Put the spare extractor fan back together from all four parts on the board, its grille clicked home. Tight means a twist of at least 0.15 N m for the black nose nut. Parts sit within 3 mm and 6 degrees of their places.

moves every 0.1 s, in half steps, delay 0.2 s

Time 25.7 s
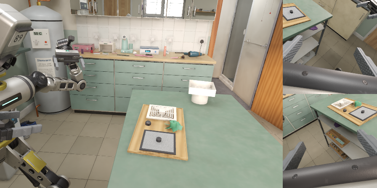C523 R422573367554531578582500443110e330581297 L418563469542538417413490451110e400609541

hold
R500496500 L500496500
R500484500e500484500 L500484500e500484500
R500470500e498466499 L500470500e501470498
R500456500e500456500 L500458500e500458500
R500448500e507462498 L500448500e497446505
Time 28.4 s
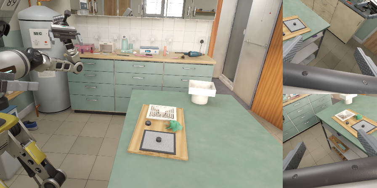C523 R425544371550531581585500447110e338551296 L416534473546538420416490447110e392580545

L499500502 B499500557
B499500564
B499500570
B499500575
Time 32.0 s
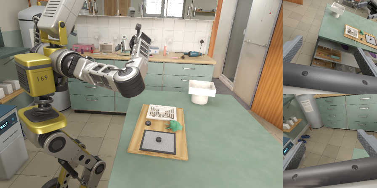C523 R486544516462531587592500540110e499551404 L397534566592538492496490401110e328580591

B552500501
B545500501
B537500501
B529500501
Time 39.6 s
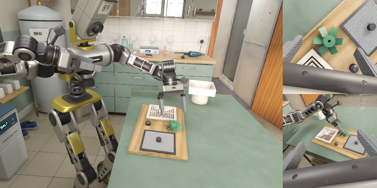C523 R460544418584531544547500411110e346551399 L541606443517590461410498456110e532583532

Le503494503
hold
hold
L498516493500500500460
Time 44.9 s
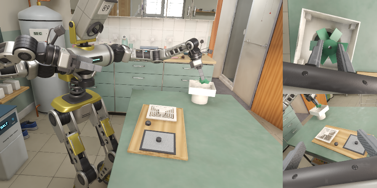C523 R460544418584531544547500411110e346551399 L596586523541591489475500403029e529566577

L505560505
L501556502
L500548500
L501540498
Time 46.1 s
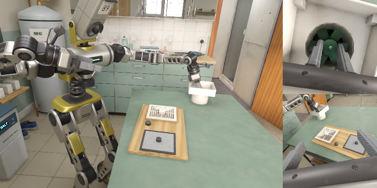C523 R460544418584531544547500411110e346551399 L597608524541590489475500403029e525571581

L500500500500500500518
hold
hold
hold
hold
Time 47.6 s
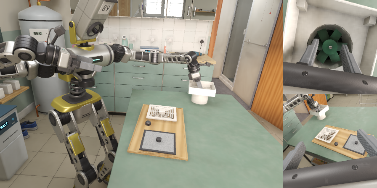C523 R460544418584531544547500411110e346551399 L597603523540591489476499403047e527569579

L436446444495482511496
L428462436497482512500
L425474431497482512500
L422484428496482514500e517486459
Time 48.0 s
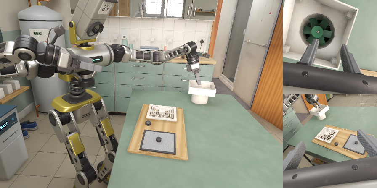C523 R460544418584531544547500411110e346551399 L585589513534593491489495401043e531569571

L422490428496482514500e518468461
Re500502500 L422494428497482512500e517466459
L422500426497480512500e516466457
Re497494503 L420504425497482512500e513464450
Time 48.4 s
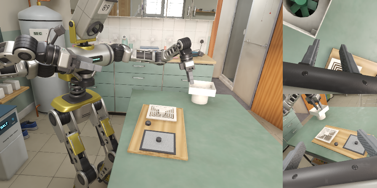C523 R460544418584531544547500412110e346552399 L569586498527596493503492400043e535564562

L420508427499482512500e512466447
L420510427499480512500e511464443
Re500504500 L422516428497480512500e508460440
L422520428499480512500e503472435
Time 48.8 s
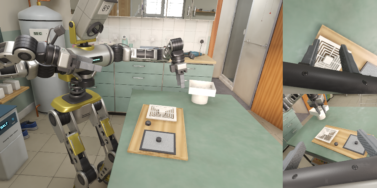C523 R460544418584531544547500411110e346550399 L551587482520598495517492402043e537556551

L424520428499480512500e500488430
L424526428499482512500
L425532431499482512500
L425538433499480510500
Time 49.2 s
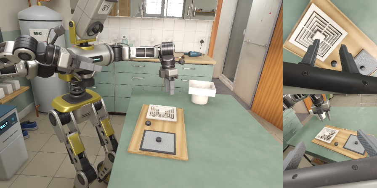C523 R460544418584531544547500411110e346551399 L535591466512599497532493406043e537553535

L428544436499480510500
L437554442501482511500
L449558451502484509500
L465554468500486506500
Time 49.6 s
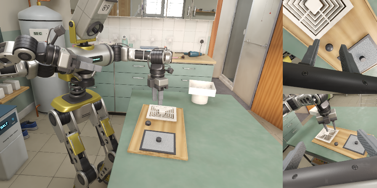C523 R460544418584531544547500411110e346551399 L519600452505600499546497411043e534558520

L481544485500490506500
L495526497
hold
L500500500
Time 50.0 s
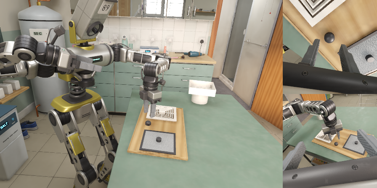C523 R460544418584531544547500411110e346551399 L512611446500600500554501416043e532563515

hold
L501502498
L500516500
L498532501
L499536502499500498500
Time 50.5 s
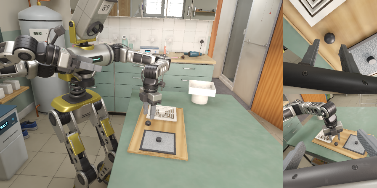C523 R460544418584531544547500411110e346551399 L512612446499600500554500416043e532564515

L500532500
L500526500
L500522500
hold
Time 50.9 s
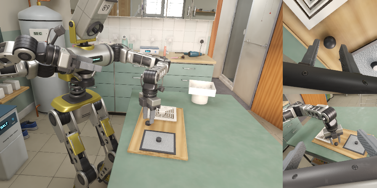C523 R460544418584531544547500411110e346551399 L512619446501600499554499416043e532567516

hold
hold
L500500500500500500460
L500500500500500500460
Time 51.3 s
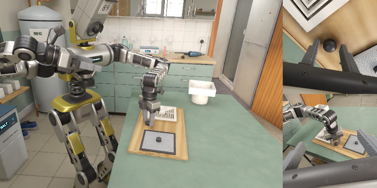C523 R460544418584531544547500411110e346551399 L512621446500600499554499416043e532568516

L500500500500500500466
hold
L502490501500498500500
L503474503500494500500
L515454514500488500500
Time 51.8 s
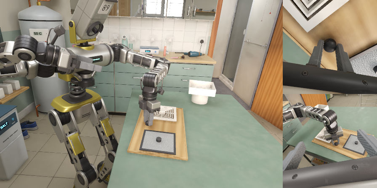C523 R460544418584531544547500411110e346551399 L512621446500600499554499416027e532567516

L533440531500478500500
L554436547502472501500
L565442559501470502500
L570452564499468502500
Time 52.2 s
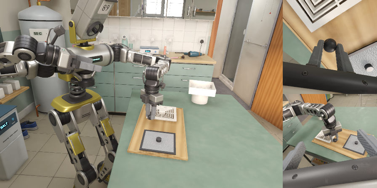C523 R460544418584531544547500412110e346551399 L517610451501600499564499423027e535562522

L573460567500468500500
L575464569502468499500
L575466569500468500500
L577470570500468500500
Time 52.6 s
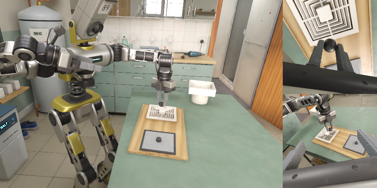C523 R460544418584531544547500412110e346551399 L535599466500600500582500442027e538558537

L578474572500468500500
L578476572502468501500
L578478572502468501500
L578482572501468498500
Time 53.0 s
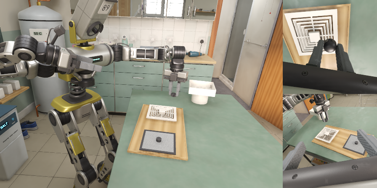C523 R460544418584531544547500411110e346551399 L549594480500600499592500461027e537556551

L578484572501468498500
L580486573500468500500
L581488571500468500500
L580492573501468498500e495486519
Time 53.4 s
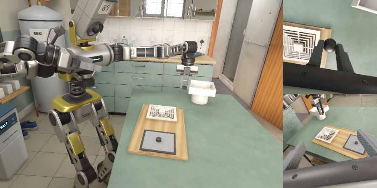C523 R460544418584531544547500411110e346551399 L568589498500600499599500487027e536554559

L578496572502468499500
L576500572500470500500
L575506567500470500500
L565510559501474498500
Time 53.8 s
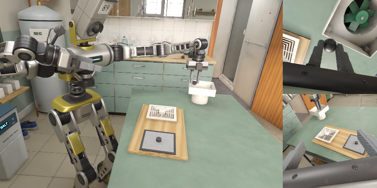C523 R460544418584531544547500411110e346551399 L583588511499600500600501508027e535552562

L547512541502482499500
L529508524502488499500
hold
hold
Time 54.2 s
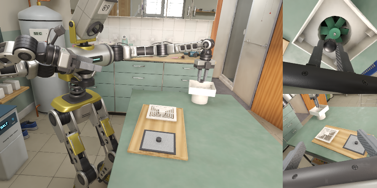C523 R460544418584531544547500411110e346551399 L596590523499600500597501525027e536552559

L500500500
hold
hold
L500520500498500499500
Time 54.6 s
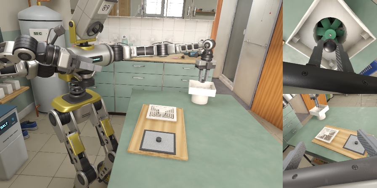C523 R460544418584531544547500411110e346551399 L596591523500600501596500526027e536552559

L500538500
R500500500 L500542500
R500500500 L500536500
L500532500
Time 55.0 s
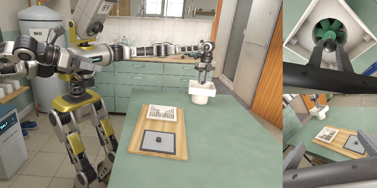C523 R460544418584531544547500412110e346551399 L596596524500600500596500526027e536555560

L500528500
L499522502
L500516500
L500510500
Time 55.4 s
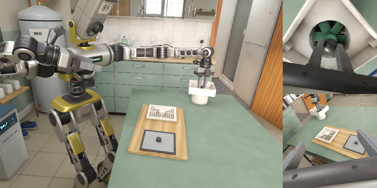C523 R460544418584531544547500411110e346551399 L596602523500600500596500526027e535557561

hold
L501506498
hold
L501506498500508500500
L501506498500546500500
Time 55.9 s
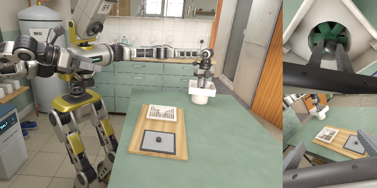C523 R460544418584531544547500412110e346551399 L596603523500600500596500526027e535557561

L501506498500586500500
L501508498500608500500
L501508498500612500500
L501508498500612500500
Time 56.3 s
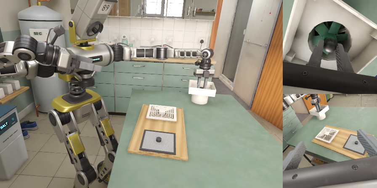C523 R460544418584531544547500411110e346551399 L596603523500600500599500485027e535557561

L501508498500612500500
L501508498500612500500
L501510498500612500500
L501510498498612499500
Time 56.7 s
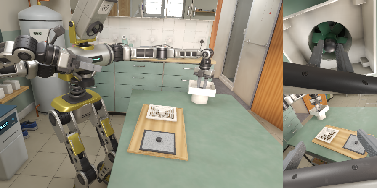C523 R460544418584531544547500411110e346551399 L596603524500600500556500417027e535557561

L502510499498612499500
L501510498498612499500
L501510496498610499500
L501510496498610499500
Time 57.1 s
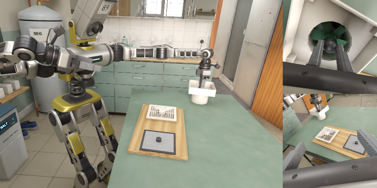C523 R460544418584531544547500411110e346551399 L596603524500600499478499402027e535557561

L501510496498612499500
L501510496498612499500
L501510496500612500500
L501510496500612500500
